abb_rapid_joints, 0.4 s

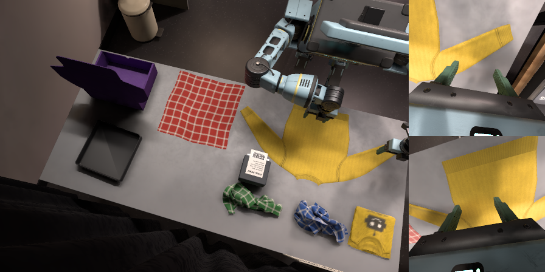R joints 135 21 -85 106 -78 96 -94, 447 -44 919, 0 0 -100, -1 100 0, 75. L joints 141 52 -96 100 101 -96 48, 526 290 917, 0 0 -100, 0 100 0, 80. Torso joints 292. Base. Camera 1022 -335 2142, -28 -12 -95, -29 96 -4
T_ROB_R: MoveAbsJ [134.9,21.4,-84.6,106.5,-77.9,96.2,-94.2], vmax, fine, tool0;
T_ROB_R: g_MoveTo 74.8;
T_ROB_L: MoveAbsJ [141.0,52.3,-95.8,100.4,101.4,-95.7,48.3], vmax, fine, tool0;
T_ROB_L: g_MoveTo 80.0;
Set_torso [292.1];
Set_base [0.0,0.0,0.0];

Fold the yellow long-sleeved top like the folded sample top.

T_ROB_R: MoveAbsJ [133.7,8.9,-86.6,103.1,-79.3,92.2,-85.9], vmax, fine, tool0;
T_ROB_R: g_MoveTo 51.8;
T_ROB_L: MoveAbsJ [137.5,42.3,-96.4,92.2,100.3,-92.2,50.2], vmax, fine, tool0;
T_ROB_L: g_MoveTo 61.0;
Set_torso [294.2];
